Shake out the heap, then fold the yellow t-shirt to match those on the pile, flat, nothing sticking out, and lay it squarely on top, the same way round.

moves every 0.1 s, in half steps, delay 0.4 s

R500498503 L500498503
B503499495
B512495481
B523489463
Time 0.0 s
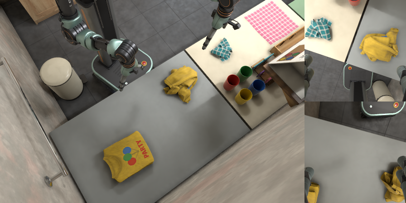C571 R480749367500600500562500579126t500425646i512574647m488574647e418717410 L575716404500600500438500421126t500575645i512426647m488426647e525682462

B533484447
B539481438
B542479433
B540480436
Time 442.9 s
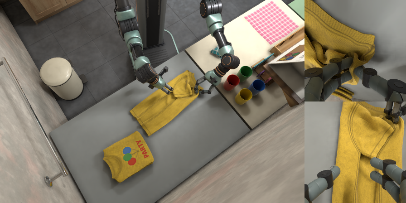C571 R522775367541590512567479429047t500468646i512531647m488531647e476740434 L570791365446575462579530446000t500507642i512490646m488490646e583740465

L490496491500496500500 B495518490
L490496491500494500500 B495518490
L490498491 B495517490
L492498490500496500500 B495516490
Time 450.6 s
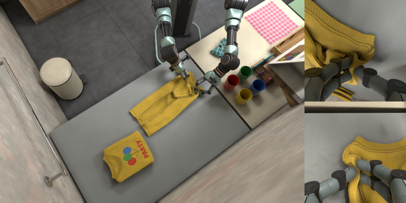C571 R552794393544590493544472415000t500493640i512509642m488510643e519744476 L570791365446575462579529446000t500507642i512490646m488490646e612728464

R504500502476510485500t500516492i500486495m500486495
R502498500478510485500t500516492i500487495
R502500500482508485500i500487495m500486494
R502500498488506492500t500516491i500487494m500485493
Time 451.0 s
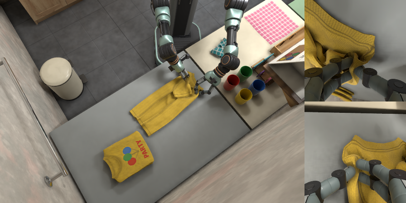C571 R552794392548586484540462416000t500492642i512509644m488510644e518746481 L570791365446575462579529446000t500507642i512490646m488490646e612728464

hold
R502500500
hold
hold
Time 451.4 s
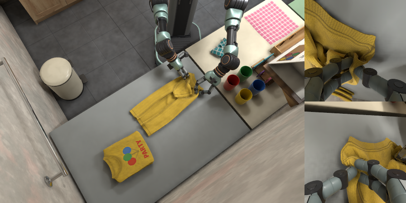C571 R553794391555577469530447421000t500494642i512507644m488508645e516750489 L570791365446575462579529446000t500507642i512490646m488490646e612728464

hold
hold
R498488500510510496500 L498488500504494506500
R496478498520522495500 L496482498508486512500
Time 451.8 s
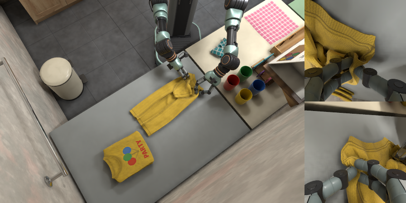C571 R553794390555576466528445422000t500494642i512507644m488508645e516751490 L570791365446575462579529446000t500507642i512490646m488490646e612728464

R494474498526528493500 L496476498512484514500
R496474498528530493500 L496478500512484514500
R494472498528530493500 L496476496511482516500
R494474498526528493500 L494480498511482516500
R492476496526528495500 L494478496510484514500
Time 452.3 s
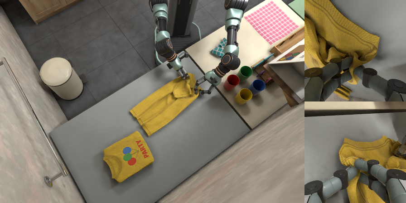C571 R552792390554578468519452415000t500494642i512507644m488508645e516750489 L569789364444573461580535452000t500507642i512490646m488490646e612728464

R492476496526528495500 L492478498510484514500
R492476496526528493500 L492480498510484514500
R490476496526528493500 L494480498511482516500
R490478496526528495500i500486493 L494480496511482516500
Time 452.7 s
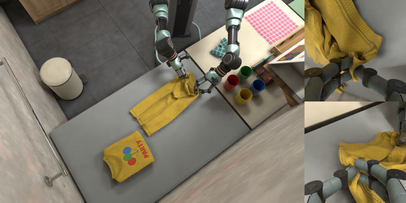C571 R551787389552581472498469405000t500494642i512507644m488508645e516749485 L568785363441571461581548465000t500507642i512491645m488490646e613728464

R490476494524530495500 L492480496513482516500
R490476494524530495500 L492480496513484516500
R488478494522530495500 L492482496515482517500
R488478492522530497500 L492482496515482517500
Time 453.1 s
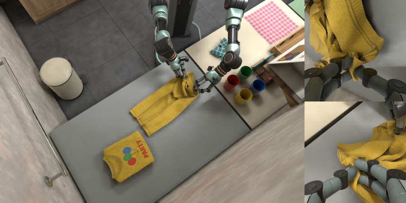C571 R549783388551583477478488403000t500494642i512507644m488508645e515747481 L566781362439567459578558479000t500506642i512491645m488490646e612728464

R486478492524530497500 L490482496513482516500
R486478492524530497500 L490480496513482516500
R486480492524530495500 L490482496513482516500
R486480492522530495500 L488482494513484516500
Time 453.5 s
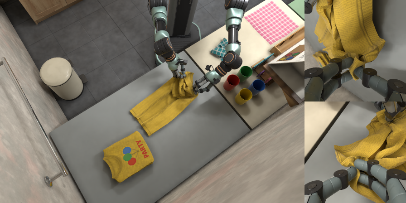C571 R547779386550585481457504410000t500494642i512506644m488508645e514744477 L565778360436565458573568495000t500506642i512491645m488490646e612727463

R486480492520528497500 L490484496514486514500
R490486494514518498500 L494488498508490508500
hold
hold
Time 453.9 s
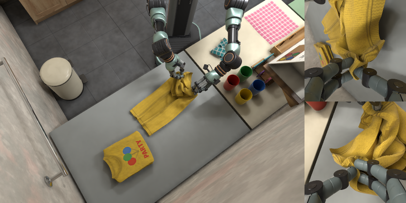C571 R544775384549586485440521423000t500494642i512507644m488508645e512741472 L563775359434561456564576511000t500506642i512491645m488491645e612726463

L502496504500500500500
hold
hold
hold
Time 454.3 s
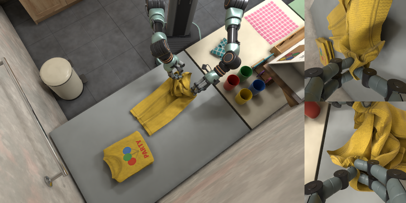C571 R542773383548587487432528432000t500495642i512507644m488508645e511739469 L561773358434560455559579518000t500506642i512491645m488491645e611725462

hold
R502498504 L502498504
L504496504
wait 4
R496496508504502498500 L500496504502498502500
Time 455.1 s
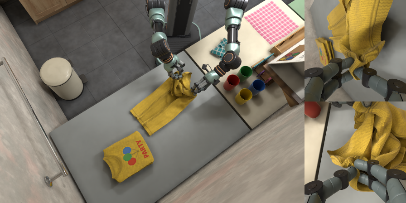C571 R543773383548587487432527432000t500495642i512507644m488508645e511739469 L561773358434560455559579518000t500506642i512491645m488491645e611726462

R492494514508506498500 L500494502502496504500
R487494516510506496500 L500492502504496504500
R487494518510506496500 L500492502504496504500
R487492518510506498500 L500492502504496504500
R489492516510508498500 L500492502502496504500
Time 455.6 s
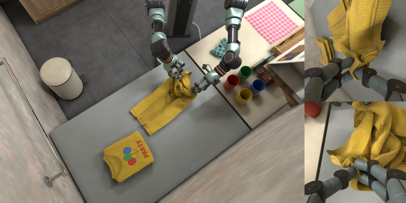C571 R542773384549586488432529433000t500495642i512507644m488508645e510739469 L562773358434560455558579520000t500506642i512491645m488491645e611726462

hold
R498498506
hold
hold
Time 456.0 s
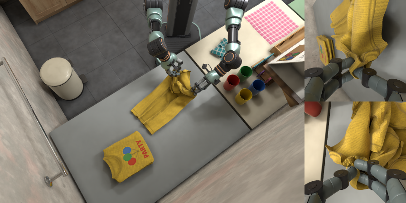C571 R539772387550586492429535438000t500495642i512507644m488508645e508740469 L561772357433559455555580523000t500506642i512491645m488491645e612726462

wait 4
B501498500
B507490500
B517478500
B527465500
R490504494502500498500 B533456500
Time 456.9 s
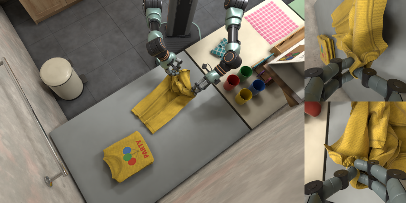C571 R539772388550586493429536440000t500495642i512507644m488508645e507740470 L561771357433559455555580524000t500506642i512491645m488491645e611726463

B535451500
B533454500
B528461500
B521472500
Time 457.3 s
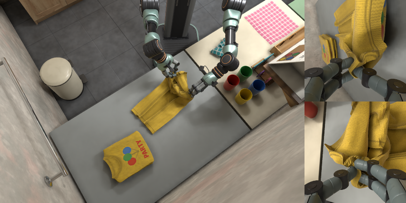C571 R533771382550586492429536440000t500495642i512507644m488508645e500740463 L555771352433558454554581523000t500506642i512491645m488491645e604725456

L510494508500500502500 B511485500
hold
hold
hold
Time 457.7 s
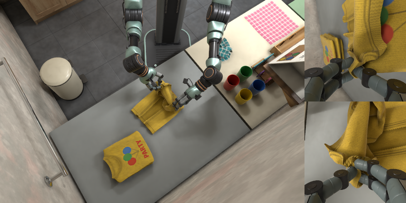C571 R512772366551586493429537440000t500495642i512507644m488508645e481740449 L535772336433559455555580524000t500506642i512491645m488491645e586726442

hold
hold
hold
hold
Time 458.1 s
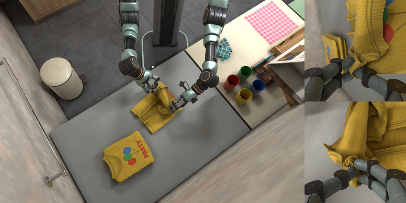C571 R510771364551586493429537440000t500495642i512507644m488508645e478740446 L532772334433559455554581524000t500506642i512491645m488491645e582726439

hold
hold
hold
hold
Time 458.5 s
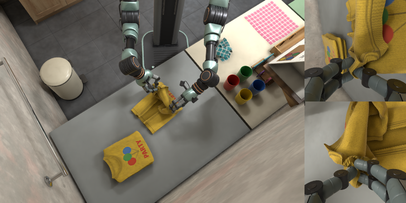C571 R509772364551586493429537440000t500495642i512507644m488508645e478740446 L532772334433559455554580524000t500506642i512491645m488491645e582725439

hold
R496496500506502488500 L500494502502498502500
R492496498513502474500 L500494502506496502500
R488496496515504468500 L498492500508494502500
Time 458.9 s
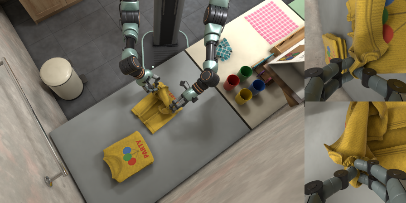C571 R510771364551586493429537440000t500495642i512507644m488508645e478740446 L532771334433559455554580524000t500506642i512491645m488491645e582726439

R488496496515504468500 L496494500506494504500
R490496496515504468500 L496492500506494504500
R492494496515504468500 L500492500506494504500
R492494498515504468500 L500490500508494504500
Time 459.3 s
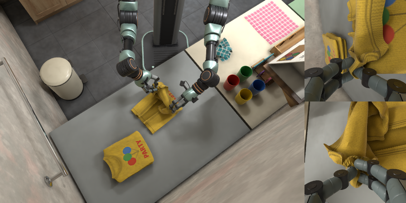C571 R509771364557582496432545443000t500495642i512507644m488508645e474738445 L532771334433559455553581526000t500506642i512491645m488491645e582725438

R492494498513502470500 L500494502506494502500
R494496500509502480500 L500496502504496502500
R498496500
L502496504500500500500
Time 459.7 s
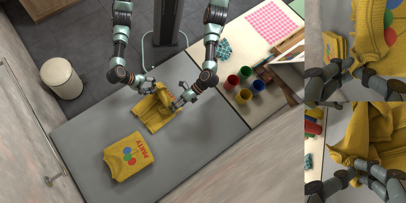C571 R507771362574567503443566451000t500494642i512506644m488508645e468734441 L531770333433559455550580532000t500506642i512491645m488491645e582724438

L502496504
R502498504
hold
hold
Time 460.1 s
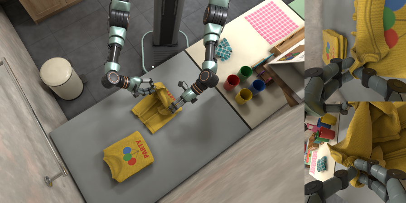C571 R506770362583555505453576456000t500494642i512506644m488508645e465731438 L531770332434560455548580537000t500505642i512491645m488491645e582723437

hold
L504496504
R506496506 L506496506 B501498500
R508496508 L508498508 B502497500
R510498508 L510498510 B503495500
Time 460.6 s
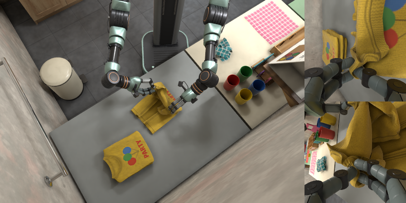C571 R506770362583555505452576456000t500494642i512506644m488508645e465731438 L531770333434560455548580536000t500505642i512491645m488491645e582723437

R510500510 L510498510 B503494500
R514498512 L514496512 B504493501
R516496515 L516496515 B505492501
R518496515 L518496515 B506491501
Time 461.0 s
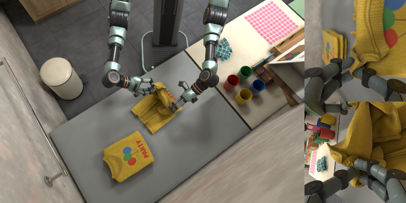C571 R506770362583555505452576456000t500494642i512506644m488508645e465732438 L531770333434560455548580536000t500505642i512491645m488491645e581724437

R519498515 L519498515 B506489500
R521498515 L519498517 B506488500
R521498519 L521498517 B507488501
R523498519 L523496519 B507488501
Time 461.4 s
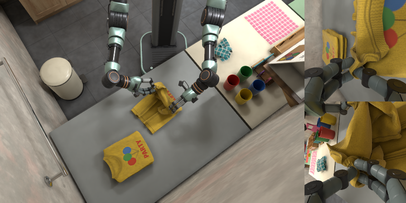C571 R507770362583555505452576456000t500494642i512506644m488508645e463734439 L531770333434560455548580536000t500505642i512491645m488491645e580728438

R527498521 L527498519 B508487501
R529498521 L527498521 B508485501
R525498521 L525498521500502500500 B508485501
R527498521 L527498521 B509485501
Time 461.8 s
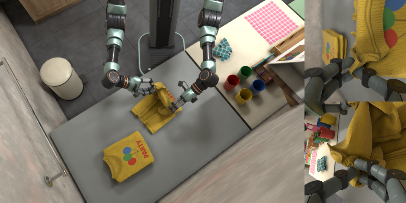C571 R506770362583555505453576455000t500494642i512506644m488508645e461737439 L531770333434560455548580536000t500505642i512491645m488491645e577732439

R527498521500502500500 L527498521 B509485501
R529498521 L529498521 B509485501
R529498521 L529498521 B508485501
R527496523 L527496521 B509485501
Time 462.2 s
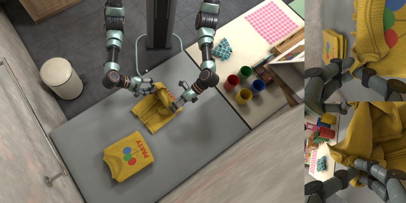C571 R507770362583555506453576455000t500494642i512506644m488508645e458741439 L531770333434560455548580536000t500505642i512491645m488491645e574736439

R527498523 L525498521 B509485501
R525498521 L525498519 B508485501
R525498519 L525498519 B508486501
R525498519 L525498519 B508487500
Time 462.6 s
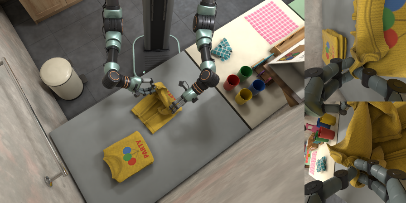C571 R507770362583555505452576456000t500494642i512506644m488508645e456744439 L532770333434560455548580536000t500505642i512491645m488491645e571739439

R523498517 L523498517 B507488500
R523498517 L523498515 B507488501
R521498517 L519496515 B506488501
R517498515 L517498515 B506489501
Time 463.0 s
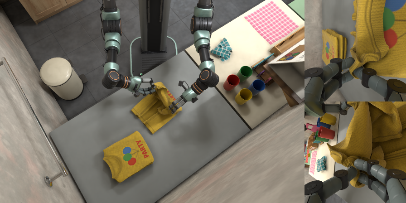C571 R507770362583555505452576456000t500494642i512506644m488508645e454746438 L531770333434560455548580536000t500505642i512491645m488491645e568742439

R515498513 L515500513 B505491500
R513498513 L515496513 B505492500
R514498511 L514496511 B504493500
R510498508 L510498508 B503495501
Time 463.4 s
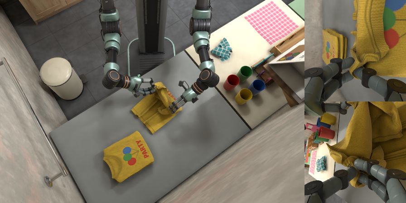C571 R507770362583555505452576456000t500494642i512506644m488508645e453747438 L531770333434560455548580537000t500505642i512491645m488491645e567744438

R508496508 L508498508500502500500 B502496501
R506496506 L506498506 B502497500
hold
hold
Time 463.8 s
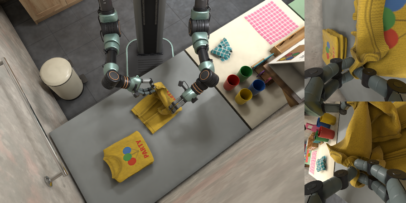C571 R506770362583555506452576456000t500494642i512506644m488508645e452748438 L531770333434560455548580537000t500505642i512491645m488491645e566745438

hold
hold
R492498498506508504500 L492498498506494504500
R484498491512514509500 L484498491512490509500
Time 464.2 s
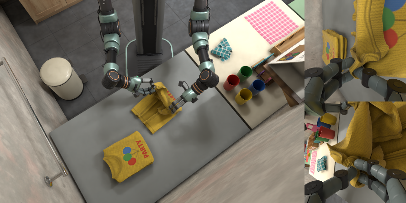C571 R506770362583555506453576456000t500494642i512506644m488508645e452748437 L531770333434560456548580536000t500505642i512491645m488491645e565745438

R479498487515518511500 L481498487515486511500
R481498487515518511500 L481498487514486509500
R481498487515518511500 L483498489514486509500
R483498489515518511500 L483500489514486511500
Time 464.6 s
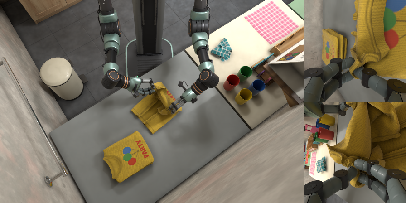C571 R506770361582557504450576459000t500494642i512506644m488508645e452748437 L530770332434560455545580540000t500505642i512491645m488491645e565745438

R483498489514518511500 L483500489514486511500
R483500489514518511500 L483498489514486511500
R483500487515518511500 L483498489516486509500
R483500489515518511500 L483500487516486509500
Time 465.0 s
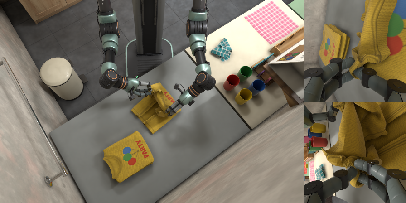C571 R501770358578563501440576475000t500495642i512506644m488508645e451748436 L527770329434560455536578552000t500505642i512491645m488492645e562744435

R483500489514520511500 L483502487515486511500
R483502489512520509500 L485504489515484511500
R483504487510520508500 L485506489515484511500i500516492
R483508487510520508500 L483508489515484511500
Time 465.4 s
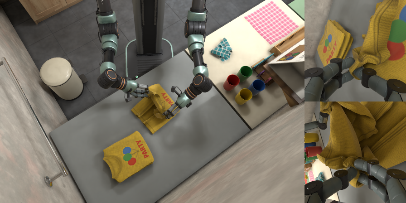C571 R498771355573568498432573491000t500495642i512506644m488508645e450747435 L523770327434560455524574563000t500505642i512491645m488492645e560742433

R483510489510520508500 L483510489515484513500m500516492
R483512489512520509500 L483512489515482513500
R485514489510518506500 L485512489515484511500
R486514489510520506500 L485512489515484511500
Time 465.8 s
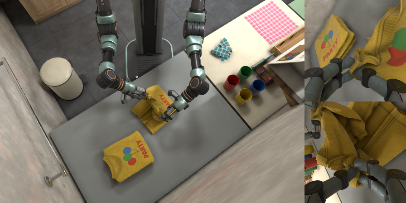C571 R494772352568573494427568507000t500495642i512506644m488508645e449747434 L520772324434560455511567573000t500505642i512491645m488492645e558740430

R486514489510520508500 L486514489515484511500
R488512491510520508500 L488514491515484511500
R488512491510518506500 L488514493515484511500
R490512494508518504500 L490512494514486509500
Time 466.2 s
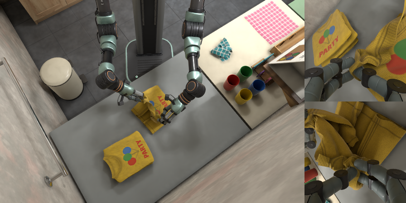C571 R490775349563577490426563522000t500495642i512506644m488508645e449746433 L516775321434560454497559581000t500505642i512492645m488492645e556738428

R492506498 L494506498510492504500
R498502502 L498500500504496502500
hold
hold
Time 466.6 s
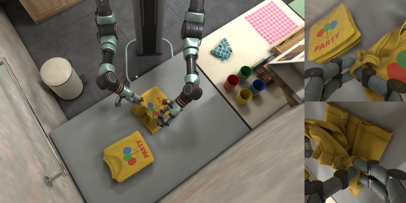C571 R488778347557581488427557537000t500495642i512506644m488508645e449746433 L513778319435560454484548586000t500505642i512492645m488492645e554736426

hold
hold
hold
hold
hold
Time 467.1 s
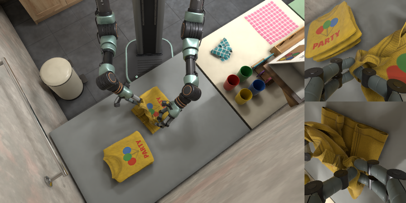C571 R487779347557581487428557540000t500495641i512506644m488508645e449746433 L513779318435561454480546587000t500505642i512492645m488492645e554735425

hold
hold
hold
hold
hold
hold
hold
hold
hold
hold
hold
hold
hold
L498498502
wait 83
R500500500502506502500 L500500502510492502500
R498502500504510502500 L498502500520484507500
R498504500504512502500 L496502498524480507500
R496506500504510502500 L496504498524482507500
